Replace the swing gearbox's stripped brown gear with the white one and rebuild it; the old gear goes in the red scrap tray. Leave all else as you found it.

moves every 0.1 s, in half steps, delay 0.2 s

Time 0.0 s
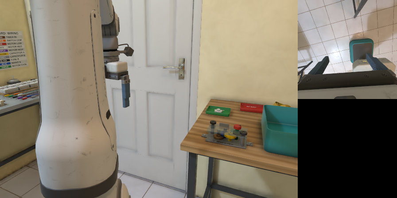C517 R471551405500600501582500443110e477466317

hold
B501500502
B503500508
B506500518
B509500531
R498500501 B513501543
B516501555
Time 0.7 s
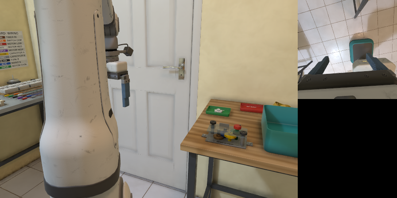C517 R469551406500600501584500445110e478466319

B519501566
B522502576
R498500501 B524503585
B526503593
B528504600
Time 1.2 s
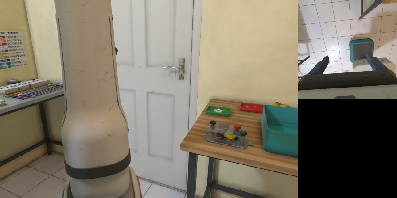C517 R456551413500600501592500460110e479466328

B530505604
R498502501 B531505608
R501500498500498500500 B531506610
B532509610
R495502503 B531508607
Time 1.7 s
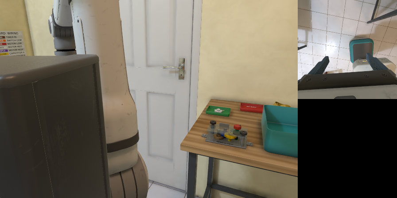C517 R430551417500600501599500489110e477466344

R501498498 B529508603
B532513594
B530511585
B526507577
R511492495 B527512569
